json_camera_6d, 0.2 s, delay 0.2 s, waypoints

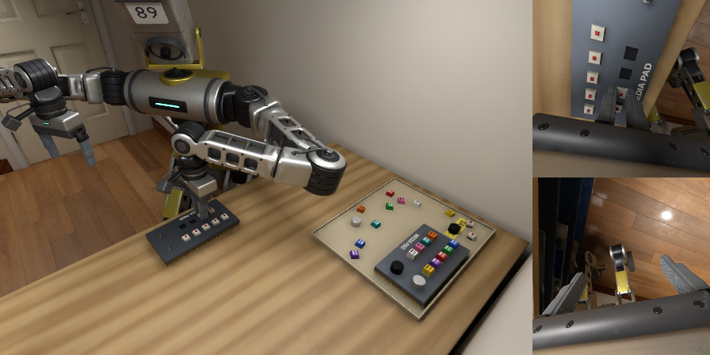R -496 -52 787, 0 80 60, -95 -19 26, 110. L -163 87 772, 0 81 59, -65 -45 61, 14. Base. Camera 563, 0 -80 -59
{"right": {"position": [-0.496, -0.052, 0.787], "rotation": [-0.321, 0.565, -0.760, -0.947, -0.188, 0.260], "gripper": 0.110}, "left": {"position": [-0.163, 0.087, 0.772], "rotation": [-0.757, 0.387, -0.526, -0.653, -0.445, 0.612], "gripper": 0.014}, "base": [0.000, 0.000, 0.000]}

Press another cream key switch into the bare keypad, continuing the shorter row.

{"right": {"position": [-0.495, -0.052, 0.786], "rotation": [-0.321, 0.565, -0.760, -0.947, -0.188, 0.260], "gripper": 0.110}, "left": {"position": [-0.163, 0.093, 0.777], "rotation": [-0.757, 0.388, -0.525, -0.653, -0.446, 0.612], "gripper": 0.008}, "base": [0.000, 0.000, 0.000]}
